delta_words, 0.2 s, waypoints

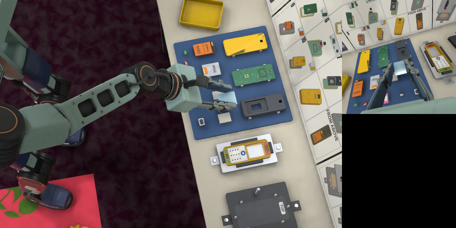R 84 1308 535, 70 70 14, 19 0 -98, 35. Camera 2194, -4 94 35, 100 4 0

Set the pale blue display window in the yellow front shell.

R right 23 up 7 near 42 tipaway 0 close 3
